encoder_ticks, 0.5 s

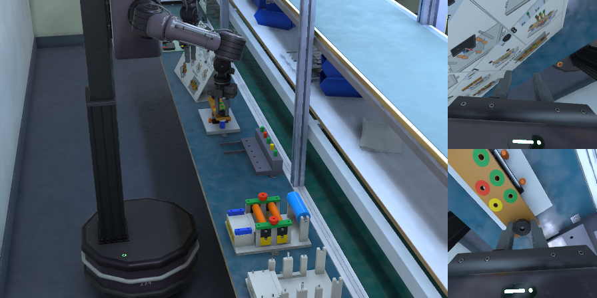R joints 78 30 -107 110 -72 -18 108, 361 -89 90, 0 0 -100, 86 -51 0, 28. L joints 106 90 -125 130 -75 -12 -92, 300 345 158, -1 0 -100, -64 -76 0, 37. Torso joints 773. Base. Camera -104 -2467 1238, 17 86 -48, 98 -19 0
2933,2394,836,3297,1230,1846,3282,28,3252,3070,625,3527,1194,1910,1006,37,773,0,0,2048

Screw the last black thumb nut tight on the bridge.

2889,2408,892,3294,1194,1824,3917,24,3251,3071,624,3527,1195,1909,1005,37,774,0,0,2048
